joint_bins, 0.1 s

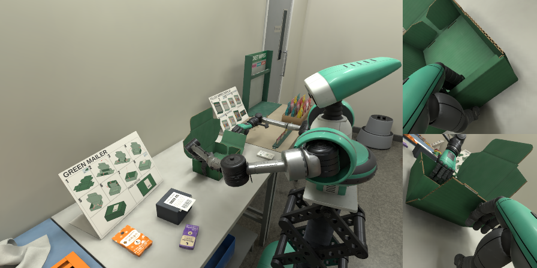R joints 26 48 -10 73 119 -71 -83, 533 -306 62, 26 51 -82, 34 74 57, 48, tips 15 16 124, 21 78 126, 4 80 125, -12 80 122, -28 83 109. L joints 80 26 -84 60 109 -70 -71, 560 77 20, 0 8 -100, 13 99 8, 5, tips 15 -38 123, 21 -58 125, 4 -57 124, -13 -56 122, -28 -56 109. Torso joints 267. Base. Camera 54 990 758, 46 -78 -43, -86 -50 -1

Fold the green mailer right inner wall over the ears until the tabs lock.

133 128 121 131 129 129 130 132 128 128 128 128 128 128 128 128 128 128 128 128 128 127 128 128 128 128 128 128 128 128 1 128 128 128 128 128 128 128 128 128 128 128 128 128 128 128 128 128 128 128
